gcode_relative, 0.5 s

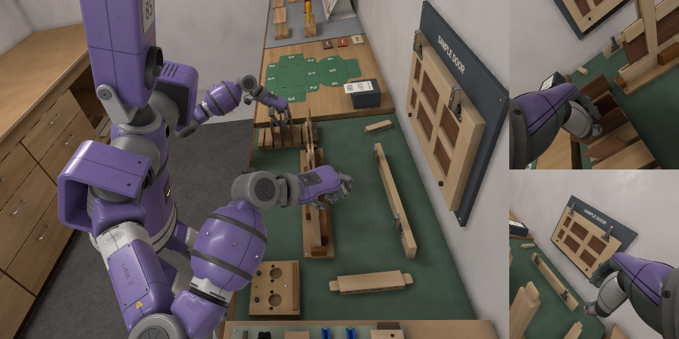R 488 -118 326, 31 21 -93, 83 41 37, 38, tips 15 20 124, 24 73 126, 6 73 125, -10 40 66. L 329 522 89, 0 -1 -100, -100 -1 0, 6, tips 15 -36 124, 24 -57 125, 6 -56 126, -10 -40 66. Base. Camera 464 -635 908, -18 72 -67, 98 7 -19

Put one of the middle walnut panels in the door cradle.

T1 G91 G1 X0.0 Y0.0 Z0.0 A0.0 B0.0 C0.0 S37.4
T2 G91 G1 X0.0 Y0.0 Z0.0 A0.0 B0.0 C0.0 S0.0
T2 M100 (thumb) 0.5 -8.0 -2.4
T2 M100 (index) -0.2 3.9 -1.0
T2 M100 (middle) 0.1 4.6 -1.8
T2 M100 (ring) 0.0 0.0 -1.1
